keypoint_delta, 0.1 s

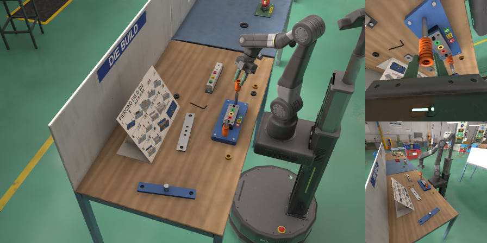R 273 1294 1539, -33 90 -28, 66 0 -75, 31. Base. Camera 1493, -1 72 70, 100 2 0

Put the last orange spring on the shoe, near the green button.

R500516500521500477480500524 B500500500
